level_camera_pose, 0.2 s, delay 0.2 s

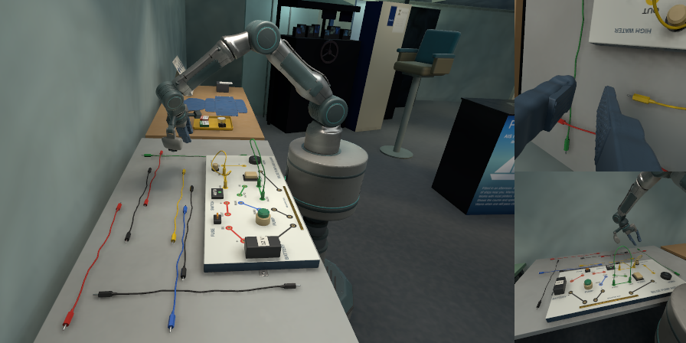R -253 475 1238, 11 82 55, -3 56 -83, 26. Base. Camera 629, 3 44 90, 100 -7 0
R437619560511582555497556417026 B500500500

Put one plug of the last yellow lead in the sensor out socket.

R436624559508574567543558431026
